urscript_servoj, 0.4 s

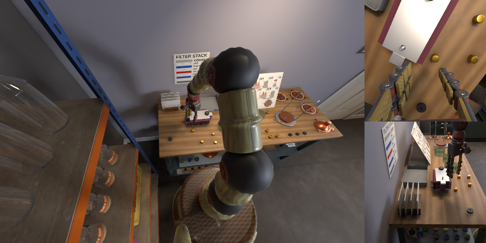R joints 9 10 34 98 1 38 61, 537 -81 150, -1 1 -100, -95 -32 0, 50. Torso joints 265. Base. Camera 44 167 924, 52 -19 -83, -34 -94 0
servoj([0.1652, 0.1706, 0.5961, 1.7080, 0.0137, 0.6711, 1.0702])
rq_move(158)
set_torso([0.265])
set_base([0.000, 0.000, 0.0000])

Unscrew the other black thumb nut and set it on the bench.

servoj([0.2954, 0.2419, 0.5693, 1.6218, -0.0015, 0.7113, 1.2427])
